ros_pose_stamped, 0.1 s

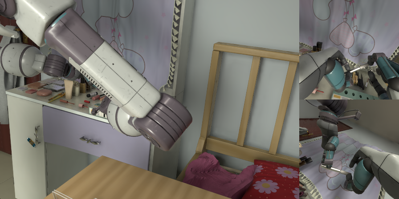R 654 -82 178, 93 32 -20, 4 44 90, 14, tips 24 34 134, 26 82 135, 9 55 92. L 644 -18 124, 42 -66 -62, -88 -46 -10, 0, tips 25 -44 134, 28 -70 136, 9 -56 78. Base. Camera -440 -879 551, 82 46 -33, 51 -86 8
right_pose: {position: {x: 0.6542, y: -0.0819, z: 0.1782}, orientation: {x: 0.312, y: 0.708, z: 0.429, w: 0.466}}
right_gripper: {position: 0.0135}
right_thumb: {thumb_x: 0.0241, thumb_y: 0.0341, thumb_z: 0.1335}
right_index: {index_x: 0.0262, index_y: 0.0816, index_z: 0.1353}
right_middle: {middle_x: 0.0086, middle_y: 0.0546, middle_z: 0.0918}
left_pose: {position: {x: 0.6442, y: -0.0184, z: 0.1240}, orientation: {x: 0.760, y: -0.482, z: 0.394, w: 0.187}}
left_gripper: {position: 0.0000}
left_thumb: {thumb_x: 0.0246, thumb_y: -0.0436, thumb_z: 0.1338}
left_index: {index_x: 0.0276, index_y: -0.0696, index_z: 0.1357}
left_middle: {middle_x: 0.0088, middle_y: -0.0560, middle_z: 0.0780}
base: {forward: 0.0000, left: 0.0000, turn_left: 0.000}

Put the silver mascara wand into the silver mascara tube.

right_pose: {position: {x: 0.6487, y: -0.0891, z: 0.1910}, orientation: {x: 0.351, y: 0.716, z: 0.485, w: 0.360}}
right_gripper: {position: 0.0138}
right_thumb: {thumb_x: 0.0242, thumb_y: 0.0337, thumb_z: 0.1335}
right_index: {index_x: 0.0262, index_y: 0.0817, index_z: 0.1353}
right_middle: {middle_x: 0.0086, middle_y: 0.0541, middle_z: 0.0928}
left_pose: {position: {x: 0.6440, y: -0.0180, z: 0.1319}, orientation: {x: 0.745, y: -0.509, z: 0.380, w: 0.202}}
left_thumb: {thumb_x: 0.0252, thumb_y: -0.0522, thumb_z: 0.1308}
left_index: {index_x: 0.0292, index_y: -0.0608, index_z: 0.1302}
left_middle: {middle_x: 0.0087, middle_y: -0.0560, middle_z: 0.0779}
base: {forward: 0.0001, left: 0.0000, turn_left: 0.000}
